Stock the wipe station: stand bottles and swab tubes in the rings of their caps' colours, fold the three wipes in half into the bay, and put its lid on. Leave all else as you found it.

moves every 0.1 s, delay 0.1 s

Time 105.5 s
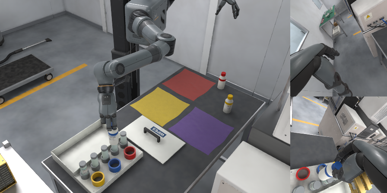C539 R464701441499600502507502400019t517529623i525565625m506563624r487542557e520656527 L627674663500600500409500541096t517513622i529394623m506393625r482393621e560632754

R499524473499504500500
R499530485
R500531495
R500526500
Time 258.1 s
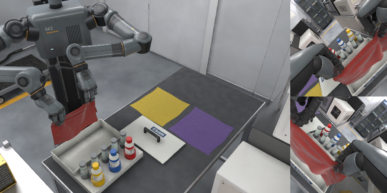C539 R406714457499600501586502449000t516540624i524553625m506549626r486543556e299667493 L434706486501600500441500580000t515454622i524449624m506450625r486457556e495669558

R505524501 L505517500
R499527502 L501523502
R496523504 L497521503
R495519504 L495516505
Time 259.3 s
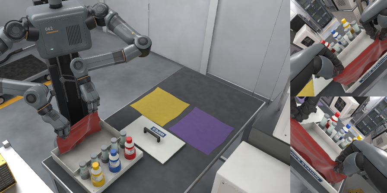C539 R405735459499600501586502449000t516540624i524553625m506549626r486543556e299677497 L433724488501600500440500580000t515454622i524449624m506450625r486457556e494676560

R506512495 L506515494
R506512495 L506515494
R503510497 L503515497
R500508499 L501514500e500502501
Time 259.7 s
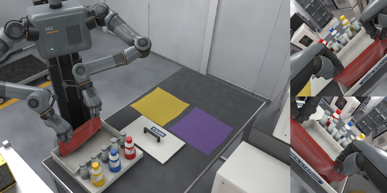C539 R407741457499600501586502449000t516540624i524553625m506549626r486543556e302681496 L436731486501600500440500580000t515454622i524449624m506450625r486457556e493678561

R499508501 L499513501
R500508500 L500512500
R504508497 L504512496
R508508493 L509512491
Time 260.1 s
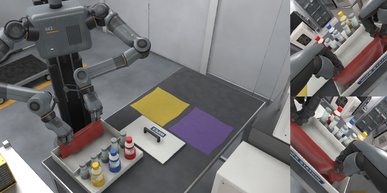C539 R407744457499600501586502449000t516540624i524553625m506549626r486543556e302682497 L436736486501600500440500580000t515454622i524449624m506450625r486457556e493679562

R509508491 L512512489
R510509492 L512511490
R510509491 L511512490
R510509490 L512513489
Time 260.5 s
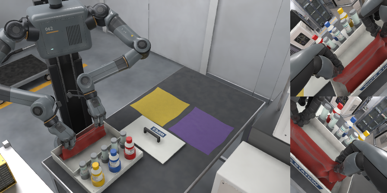C539 R411748454498600501586502449000t516540624i524553625m506549626r486543556e307685496 L441741482501600500440500580000t515454622i524449624m506450625r486457556e493680562

R511510490 L512514488
R511511490500501500500 L512515489e499500499
R510511492 L511515490
R507511494500500500500 L510514492
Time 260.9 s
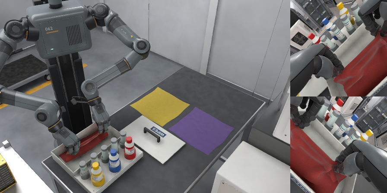C539 R416753449498600501585502448000t516540624i524553625m506549626r486543556e315688494 L446748477501600501440500580000t515454622i524449624m506450625r486457556e492681562

R506510494 L508515493
R506510494 L507515493
R505508496 L505512495
R503506498 L503509498
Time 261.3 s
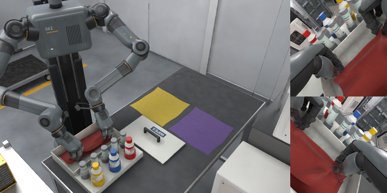C539 R419757447498600501586502448000t516540624i524553625m506549626r486543556e318690494 L450754474501600500440500580000t515454622i524449624m506450625r486457556e491683562

R502504498 L502508499
R501504499 L501508499
hold
R500501500 L500501500i499514493
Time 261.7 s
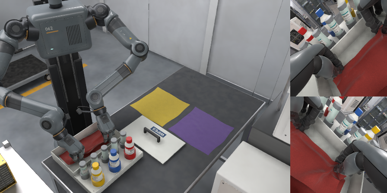C539 R420759446498600501586502448000t516540624i524553625m506549626r486543556e320691494 L451758473501600500440500580000t515453622i524449624m506450625r486457556e489684562

hold
hold
R498496501 L498498502
R497493502 L497498503
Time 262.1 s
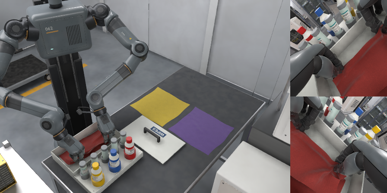C539 R419759446498600501586502448000t516540624i524553625m506549626r486543556e319691494 L451758473501600500440500580000t515453622i524449624m506450625r486457556e490684562

R496491502 L496497504
R496492503 L497497504
R496495503 L497498503
R496498503 L497500503e501497499
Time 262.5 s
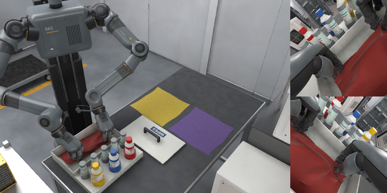C539 R418756447499600501586502448000t516540624i524553625m506549626r486543556e317689494 L449757474501600500440500580000t515453622i524449624m506450625r486457556e490684562

R496500504 L497500503
R496500504 L498500502
R496500504e495497499 L498500503
R496500504 L498500503
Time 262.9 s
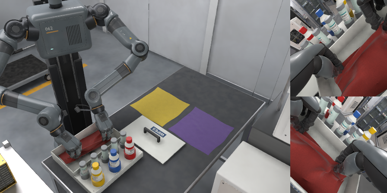C539 R416756449498600501586502448000t516540624i524553625m506549626r486543556e315689494 L448757476501600500440500580000t515453622i524449624m506450625r486457556e490684562

hold
L499500500
hold
hold
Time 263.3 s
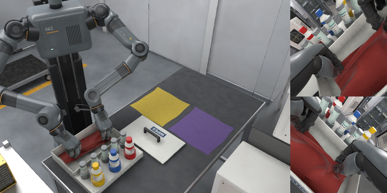C539 R415756449498600501586502448000t516540624i524553625m506549626r486543556e314688494 L447757476501600500440500580000t515453622i524449624m506450625r486457556e490684562

R502500498 L502500499
R504500496 L503500498
R505500495 L504499497
R505500495 L504500497
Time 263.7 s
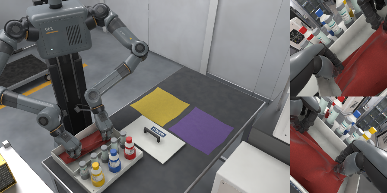C539 R417756448498600501586502448000t516540624i524553625m506549626r486543556e316689494 L448757475501600500440500580000t515453622i524449624m506450625r486457556e490684562

R505500495 L504500497
R505501495 L504500497
R505502496 L504500497
R505503496 L504501497
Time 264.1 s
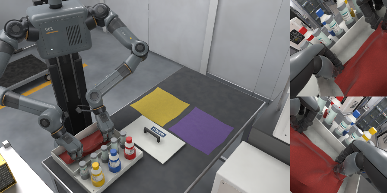C539 R419756446498600501586502448000t516540624i524553625m506549626r486543556e319689493 L450757474501600500440500580000t515453622i524449624m506450625r486457556e490684562

R505503496 L504501496
R504503496 L504501496
R504503496 L504501497
R504503497 L503501497
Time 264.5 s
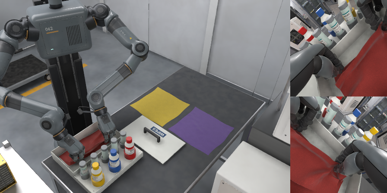C539 R421758444498600501586502448000t516540624i524553625m506549626r486543556e321689492 L452757472501600500440500580000t515453622i524449624m506450625r486457556e490684562

R503502498 L502500498
Lt503490496i500506498m500506496
Lt504492496i500505498m500505496
Lt503495498i500503499m500503498r500499498
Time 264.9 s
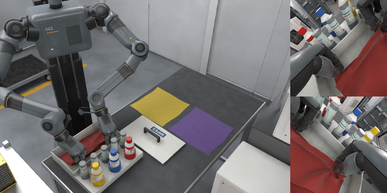C539 R422758443498600501586502448000t516540624i524553625m506549626r486543556e322690492 L453757472501600500440500580000t515454622i524448625m506449625r486457556e490684561

Lt503495497i500503499
Lt502498499i500501500m500501499r500499498
Lt502501499i500499500m500500499r500500501
R499500501 Lr500501503
R495499504 Lr500501505
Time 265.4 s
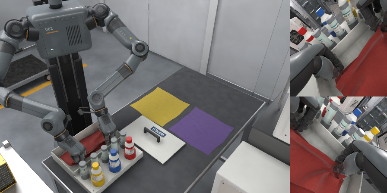C539 R422758443498600501586502448000t516540624i524553625m506549626r486543556e322690492 L453757472501600500440500580000t516456622i524447625m506448625r486457554e490684561

R493499506t505533484m500484490 Lr500501504
R495499504t503521490i499491495m500493493r500499503 Lr500501503
Rt501499497i501509500m500510498r500497506
R500500500t501484500i502516500m500518499r500499506
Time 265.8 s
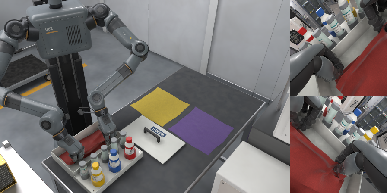C539 R420758445498600501586502448000t516541624i524554625m506550625r486542557e320690493 L452757472501600500440500580000t517457621i524446625m506448624r487458560e490684561

Rt500480501i501515499m500520500r500499506 Lr500500501
Ri501509499m500513500r500500505
Rt499494500m500505500
Rm500500501
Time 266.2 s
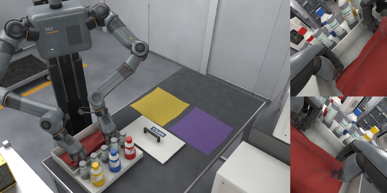C539 R420758445498600501586502448029t517524624i526570624m506570624r487540565e320690493 L453758472501600500440500580000t517457621i524446625m506448624r487459561e490684561

R500499500
R500497500m500499500 L500497501500501500500t500502500i500499500m500499500r500501502
R500494500i500499500 L499493502t500507501i500496500m500494501r500501504
R500491501 L498490502t500511501i501493500m500491501r500501505
